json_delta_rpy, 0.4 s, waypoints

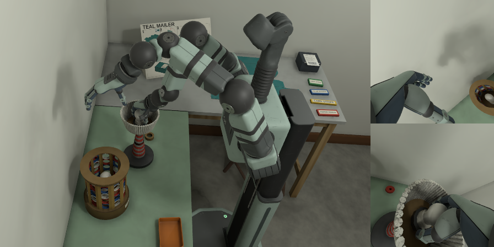R 433 -200 249, -1 1 -100, 60 -80 -1, 52, tips 13 7 105, 18 71 106, 4 72 106, -10 72 102. L 546 104 618, 0 0 -100, -100 0 0, 81, tips 13 10 103, 18 -89 104, 3 -89 105, -11 -90 102. Base. Camera 496 928 1368, -16 -69 -70, -99 11 11

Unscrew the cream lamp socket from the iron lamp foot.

{"right": {"position": {"x": 1.3, "y": -1.6, "z": -0.3}, "rotation": {"roll": 0.0, "pitch": 0.5, "yaw": -52.5}, "grip": 0.65, "thumb": {"thumb_x": -0.1, "thumb_y": 0.1, "thumb_z": 0.0}, "index": {"index_x": -0.8, "index_y": 0.4, "index_z": -0.1}, "middle": {"middle_x": 0.1, "middle_y": 0.3, "middle_z": 0.0}}, "left": {"position": {"x": 0.9, "y": -1.7, "z": -0.3}}, "base": {"forward": -0.5, "left": -0.5, "turn_left": 0.0}}
